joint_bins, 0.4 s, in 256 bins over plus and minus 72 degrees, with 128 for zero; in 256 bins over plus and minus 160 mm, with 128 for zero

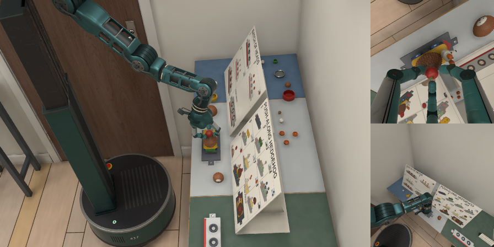R joints 38 43 37 -21 -95 -56, 472 -314 99, 23 8 -97, 92 31 25, 35, tips 0 -26 152, 23 13 152, -22 13 152. Torso joints 832. Base. Camera 292 -1454 1417, 5 68 -73, 97 -21 -12

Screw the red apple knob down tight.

128 123 137 122 155 58 60 128 128 128 128 128 128 128 128 128 128 128 128 128
